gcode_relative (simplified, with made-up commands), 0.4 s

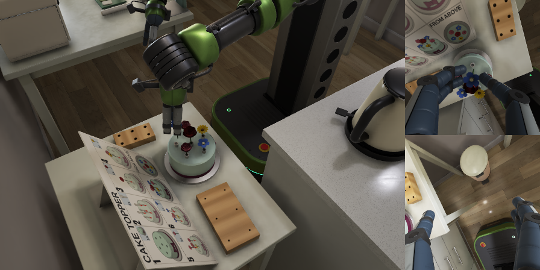R 513 -112 108, 36 13 -92, -36 -89 -27, 126, tips 0 -75 146, 12 74 147, -12 74 147. L 617 248 160, 7 -2 -100, -53 -85 -2, 23, tips 0 20 145, 12 -19 147, -12 -22 147. Base. Camera 830 725 730, -34 -55 -77, -85 53 0

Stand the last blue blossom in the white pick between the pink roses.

T2 G91 G1 X3.7 Y-4.1 Z-9.6 A3.4 B-2.1 C-0.1 S19.4
